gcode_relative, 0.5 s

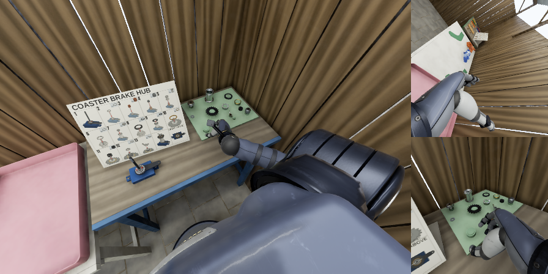R 461 -335 934, 63 22 -75, 39 -92 6, 32, tips 15 14 124, 15 79 125, 6 44 74, -10 40 66, -21 39 60. L 476 443 1339, 100 1 7, -2 -92 40, 96, tips 15 12 123, 21 -106 124, 4 -106 125, -13 -107 122, -28 -104 102. Base. Head -36 55. Camera 108 -43 1518, 47 -34 -82, -59 -80 0

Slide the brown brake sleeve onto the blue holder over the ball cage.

T1 G91 G1 X-9.8 Y-95.9 Z-9.5 A4.9 B-3.9 C-15.1 S32.1
